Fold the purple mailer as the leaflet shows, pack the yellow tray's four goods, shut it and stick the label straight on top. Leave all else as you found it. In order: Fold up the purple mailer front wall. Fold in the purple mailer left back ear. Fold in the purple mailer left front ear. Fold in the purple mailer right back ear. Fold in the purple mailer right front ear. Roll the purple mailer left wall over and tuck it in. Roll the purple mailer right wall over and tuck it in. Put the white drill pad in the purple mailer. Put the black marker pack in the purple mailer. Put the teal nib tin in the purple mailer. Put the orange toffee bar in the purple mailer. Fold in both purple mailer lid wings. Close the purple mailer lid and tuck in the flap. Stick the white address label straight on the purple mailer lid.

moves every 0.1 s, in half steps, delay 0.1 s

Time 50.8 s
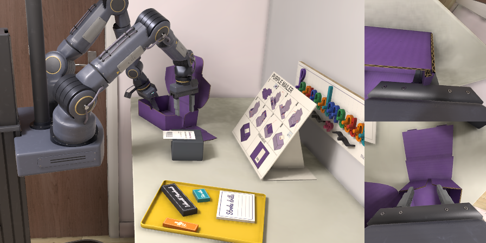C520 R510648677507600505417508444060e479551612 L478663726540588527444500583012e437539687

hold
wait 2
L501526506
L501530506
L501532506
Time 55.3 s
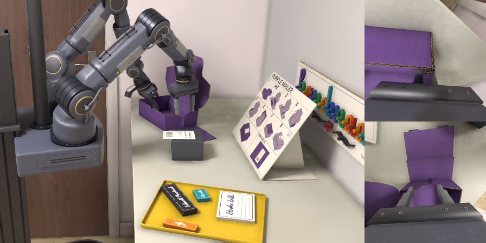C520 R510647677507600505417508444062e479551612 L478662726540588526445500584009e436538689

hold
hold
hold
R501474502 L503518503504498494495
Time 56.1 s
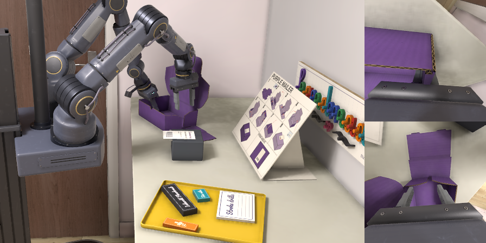C520 R509641676507600505417508444062e477547609 L478663726538589525445500583011e435538690

R502496460501528502460
R516496458499536503460
R524498461499538503460 L504514498502498495497
R527500462501540502500
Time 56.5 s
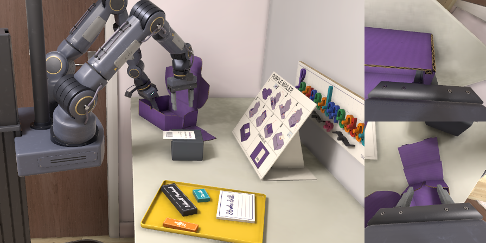C520 R508639668507600504409508459061e475543605 L478663726538589525445500583009e435538689

R527500462501538502460
R526502460502538504468
R527506462501538502500
R528512464499540503500
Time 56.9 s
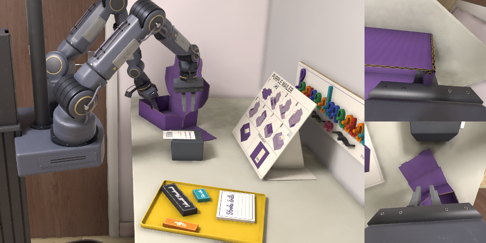C520 R514640660505600503401506487019e476542601 L478663726538589525445500583009e435538689

R527516468499538503500
R527520468501538502500
R526522471501538502500
R526524471501540502500
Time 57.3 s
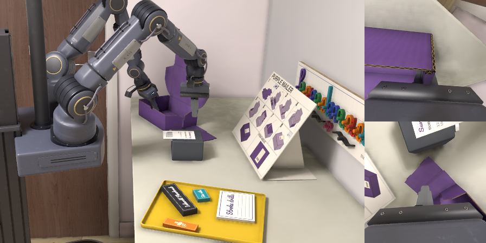C520 R520643653504600501401504516000e477543600 L478663726538589525445500583009e435538689

R525524473501538502500
R527524473501538502500
R527526473501538502500
R525526472499538503500
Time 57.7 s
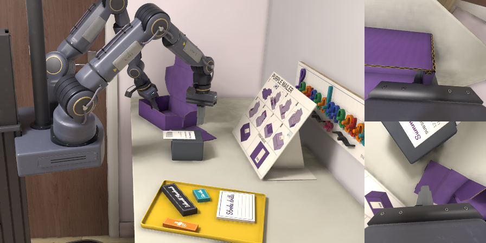C520 R526648647503600501410502544000e480545600 L478663726538589525445500583009e435538689

R523524474499538503500
R520520480501538502500
R513514485501534502500
R506506493501522502500
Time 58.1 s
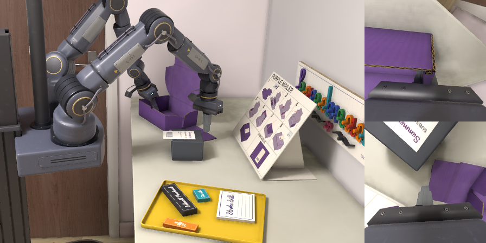C520 R532654642501600500427500568000e483549601 L478663726538589525445500583009e435538689

R501502497500510500500
hold
hold
hold
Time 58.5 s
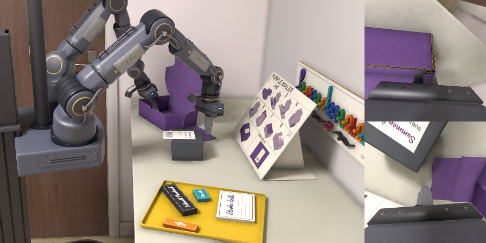C520 R533655641500600500434500576000e483549601 L478663726538589525445500583009e435538689

R499520503
R497542503
R499546503
R499534503
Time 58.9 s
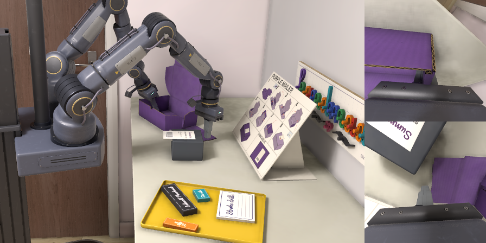C520 R532660641500600500434500575000e485552602 L478663726538589525445500583009e435538689

R499522503
R499514503
R494510507
R489506514
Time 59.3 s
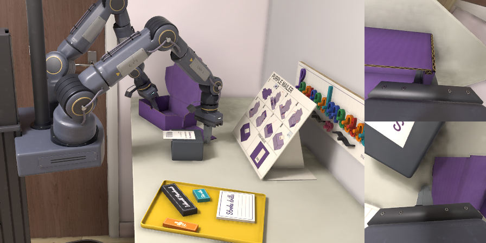C520 R532665642500600500434500575000e486555604 L478663726538589525445500583009e435538689

R490500513
R491498510502500499500
R495490504510500487500
R496482506517500475500
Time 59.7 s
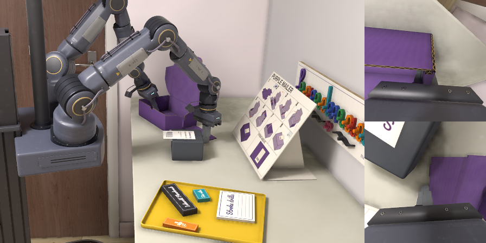C520 R531665643501600500434501575000e486555605 L478663726538589525445500583009e435538689

R493476508521498469500
R491472510521498469500
R490468513521498469500
R488462518522500471500
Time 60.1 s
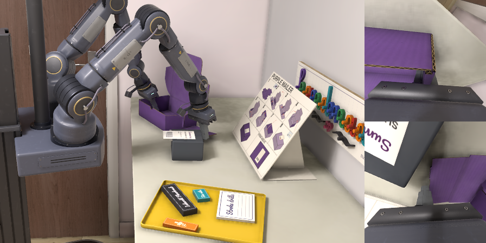C520 R531660644525596515435505576000e479545602 L478663726538589525445500583009e435538690

R480440529522504475500
R472416541520508480500
R461416555516514493500
R452432565512516501540
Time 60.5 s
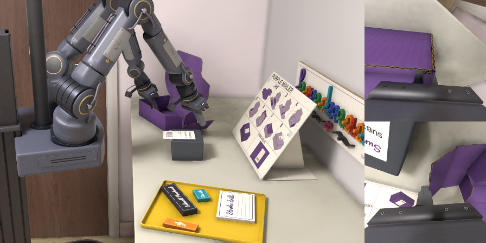C520 R527646650542587526440505580000e466535604 L478663726538589525445500583009e435538690

R448450576506510504540
R447462578503504503540
R464476556502500499540
R482490523500500500540
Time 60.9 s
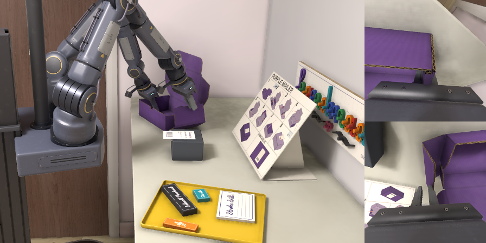C520 R517636665542587527445500584022e453531610 L478663726538589525445500583009e435538689

R495496504500500500540
R498498501500500500533
hold
hold
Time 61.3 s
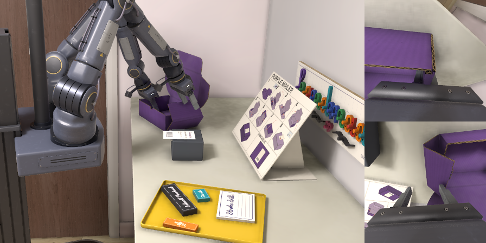C520 R516635666542586527446501584076e450530612 L478663726538589525445500583009e435538689

hold
R477504537500498500500
R457512574
R450532579500498500500
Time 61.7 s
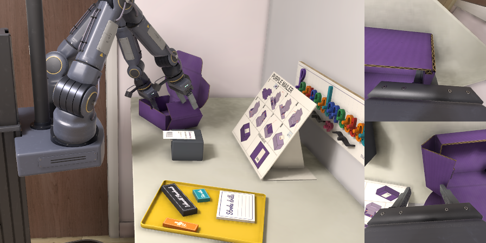C520 R513636671542587527445500583076e449531614 L478663726538589525445500583009e435538689

R463550558
R481558526
R495560504
R507560486
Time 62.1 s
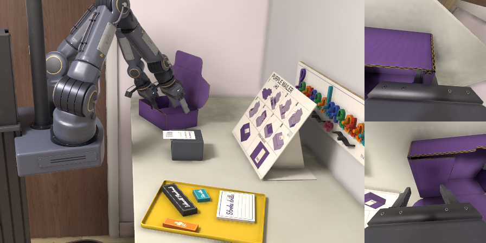C520 R507647682542586528445501583076e445537627 L478663726538589525445500583009e435538689

R513556479501498502460
R515552485500498500460
R513546494500500500460
R508534499498500501460
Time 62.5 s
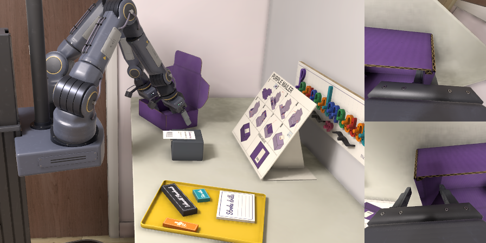C520 R509658679542586528444500583067e450543632 L478663726538589525445500583009e435538689

R504520498500500500471
R501510497
R501510493497502499470
R503510492
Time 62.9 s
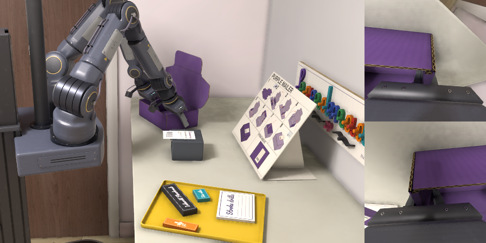C520 R510661680541586530444498583033e452546634 L478663726538589525445500583009e435538689

L499514503
hold
hold
R495516504
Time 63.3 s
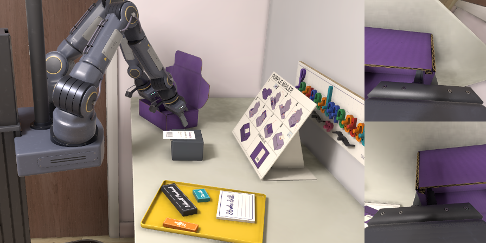C520 R511661678542586528445500583009e451546634 L478663726538589525445500583009e435539690

R495518504500498500497
R495520504
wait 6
R498520501
R500520500501498502503
hold
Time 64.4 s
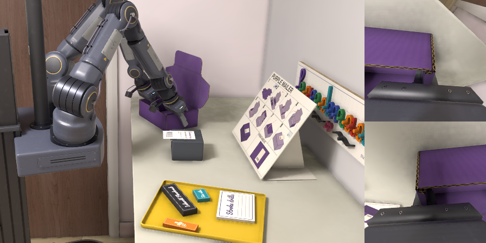C520 R511661678542586528445500583009e451546635 L478663726538589525445500583009e435539690

R500520500500498500497
R500516500500498500495
R502510499
hold
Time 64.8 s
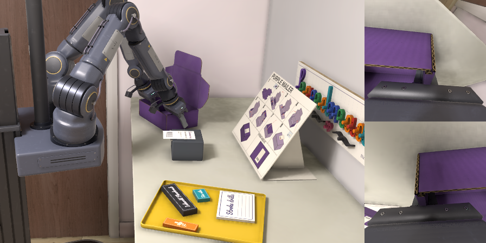C520 R511662678541587528445500583009e452546635 L478663726538589525444500583009e435539690

hold
R500516500499500498497
R500522500
R500528500
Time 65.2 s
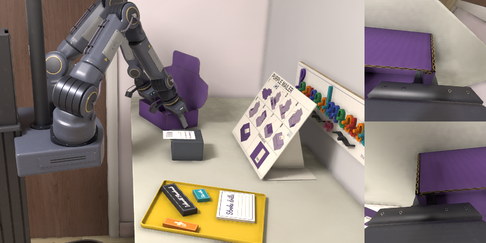C520 R511662678541587527445500583009e452547635 L478663726538589525444500583009e435539690

R500534500502500499500
hold
R500534500502500499503
hold
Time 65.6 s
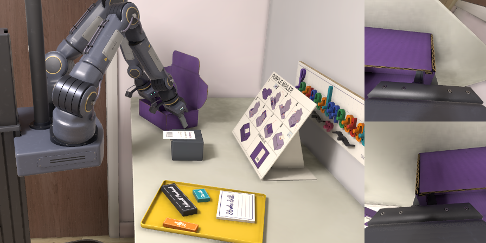C520 R511662678541587528445500583009e453547635 L478663726538589525444500583009e436539690

hold
R502534499
hold
hold
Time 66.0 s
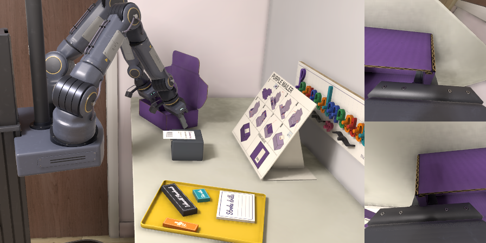C520 R510663678539588527444499583012e454547634 L478663726538589525444500583009e436539690

hold
hold
R504512498501500493518 L503504501504500494521
R504496498 L505496502
R503492501 L505494502
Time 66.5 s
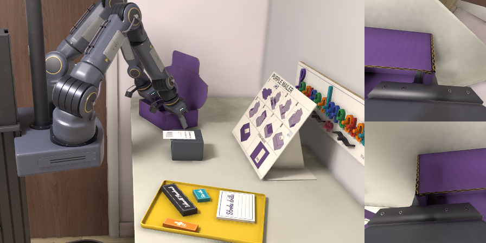C520 R510663678539588526445500583012e454547634 L478663726538589525444500583009e435539689

R500488500 L503488501
R497456499 L499454498
R497422499 L497420497
R492420493 L490420493
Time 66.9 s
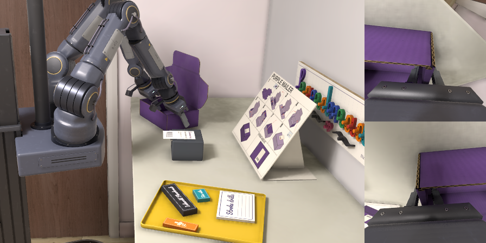C520 R511659678541587527445500583030e451544632 L479659726539588526445500583030e432536688

R487438490502500499500 L487438490500500500500
R486450489 L487450490
R489454485499500503500 L487452490
R502472466492500512500 L490456498
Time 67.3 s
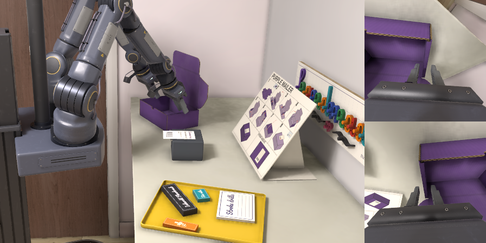C520 R508644677542587528444500583030e446535624 L477644725540588526444500583030e416527689

R518490442484500523500 L496460506
R526500431482500528500 L499466513
R526500431483500530500 L497468519501504502500
R524498432482500528500 L497468519502518504500
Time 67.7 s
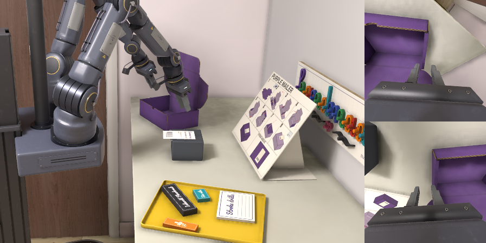C520 R511640666529594519444500583030e455532612 L476635726540588526445500583030e406523692

R525498429480500529500 L497466519502530504500
R523498433480502529500 L497468517500536504500
R525498428482500528500 L497466517501538506500
R523500415488492518500 L498466516502538505500
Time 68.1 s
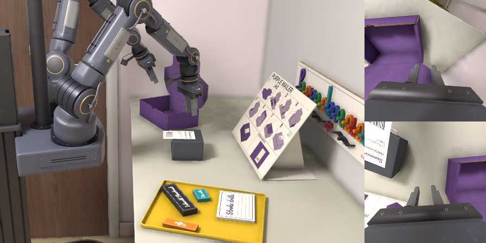C520 R517640652508600505445500583030e466535605 L475629730541589519461498592030e395524701

R524500402496486506500 L498466514502538505500
R520500397498482501500 L495468513501538506500
R520500397500482500500 L496468515501540506500
R521500401500482500500 L497468517502538505500
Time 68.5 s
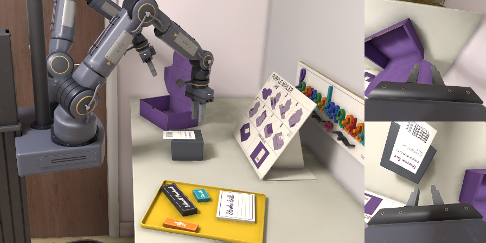C520 R522640635500600500439500579030e470535595 L475622733541591510485496599030e389525705

R523500400499482498540 L497468517502538505500
R522498398499482498540 L496468515501538506500
R521498396500482500540 L494468516501538506500
R521500396500480500540 L497468517502538505500
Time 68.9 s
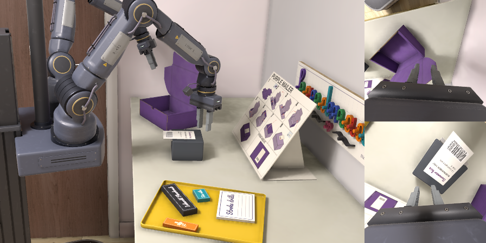C520 R527640611500600500427500569036e471534582 L474615738538593498517496598030e389526708

R521500396500480500540 L500470520502538505500
R521498401499482498540 L510476517501538506500
R520500399497482499540 L519484518501538506500
R522500398498482501500 L526496515502538505500
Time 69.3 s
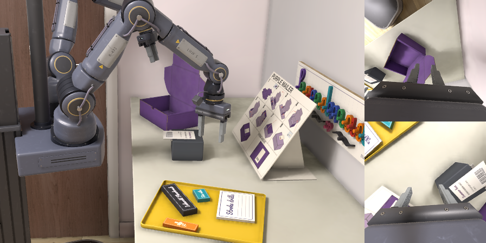C520 R532640589500600501418500558076e471535572 L475608742532594488544496589030e392528711

R521500401500482500500 L530506508502536505500
R522500398500480500500 L531510506501538506500
R520498399500480500500 L528512505501538506500
R519498401500482500500 L521510504502536505500
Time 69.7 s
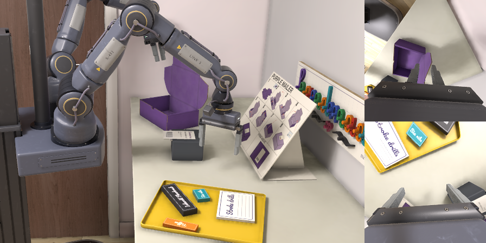C520 R537640566500600500411500545110e472537563 L482609744523596481568498573030e403533717

R520500397499482498500 L514508502502534505500
R520502399499482498500 L506502499501520502500
R521506401500482500500 L499500498500506500500
R519520406500482500500
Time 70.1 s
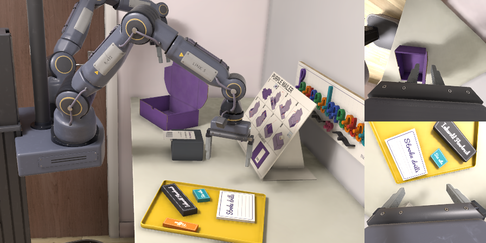C520 R542640545500600500406500533110e475542555 L486611745514596478583500556030e410538720

R517534411499482498500 L498500501500500500500
R514534433499482498500
R508524459500484500500
R504512479500490500500
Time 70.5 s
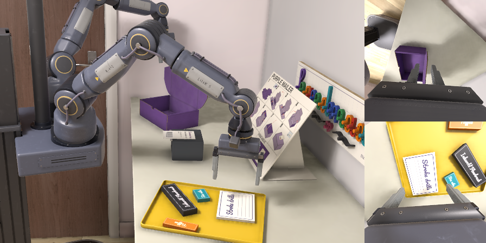C520 R546645528500600500402500521110e480551547 L486611745514596478583500555030e410538720

R500504491499496498500
R499498498499498498500
hold
hold
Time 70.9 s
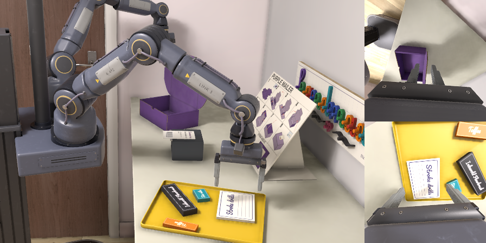C520 R547648523500600500401500514110e481553545 L486611745514596478583500555030e410538720

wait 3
R496498502 L495500502
hold
L496498502
hold
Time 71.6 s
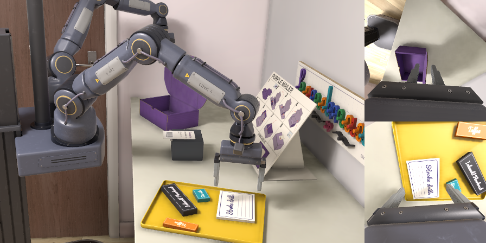C520 R547648524500600500401500514110e481553546 L485611745514596478583500555030e410538720

R498498501
R498502501 L498500501
R500520500 L502508499
R499540498 L505516498501500502500
R499550498 L509520496
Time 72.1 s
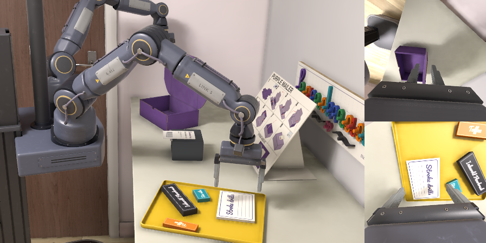C520 R547649524500600500401500514110e481554545 L485611745514596478583500555030e410538720

R499548498 L509520496
R498542501 L505522496500500500500
R498532501 L502526495
R498522501 L499528494
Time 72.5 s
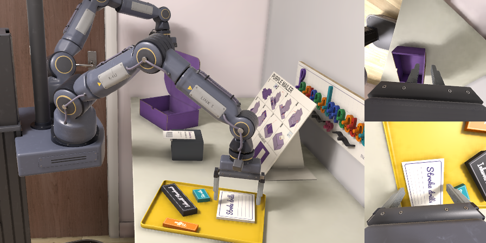C520 R548660523500600500401500514110e485559544 L488616744513597478583501555030e413540721

R497512499 L500524496
R497506499 L498514496
hold
hold
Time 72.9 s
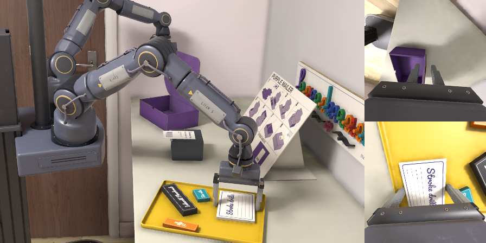C520 R547664523500600500401500514110e486561544 L488621743513597478583501555030e414541721

R498498501498500501497 L498498501500500500497
R498498501498500501496 L498500501500500500496
hold
hold
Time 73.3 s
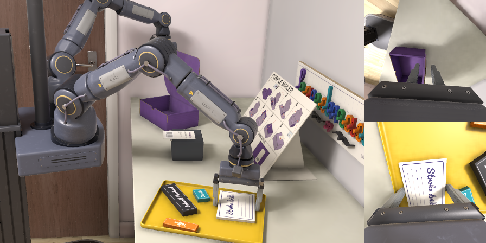C520 R548664523500600500401500514110e486561544 L488621743513597478583501555030e414541721

R498498501500500500497 L497498499500500500497
hold
L498498501500500500497
hold
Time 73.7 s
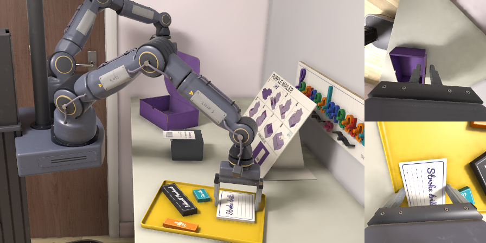C520 R548664523500600500401500514105e486561544 L488621743513597478583501555023e414541721

L498500501500500500497
hold
L497498499500500500497
hold
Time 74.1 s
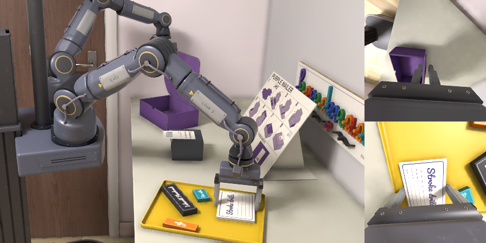C520 R548664523500600500401500514105e486561544 L488621743513597478583501555017e414541721

L496498502500500500497
hold
L498500501499500498497
hold
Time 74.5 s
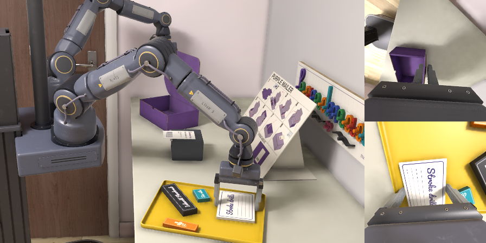C520 R548664523500600500401500514105e486561544 L488621743513597478583502555011e414541721

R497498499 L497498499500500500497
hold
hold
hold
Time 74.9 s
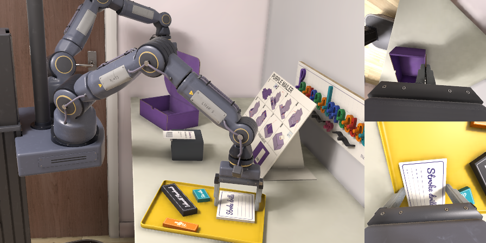C520 R548664523500600500401500514105e486561544 L488621743513597478583502555002e414541721

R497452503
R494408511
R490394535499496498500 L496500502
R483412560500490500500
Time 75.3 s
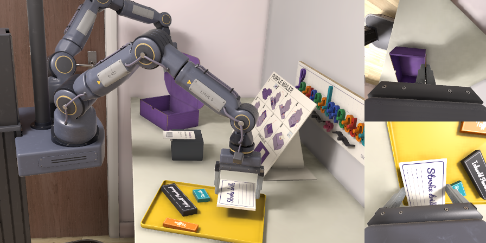C520 R547652525500600500401500514105e483556545 L488621743513597478583502555002e414541721

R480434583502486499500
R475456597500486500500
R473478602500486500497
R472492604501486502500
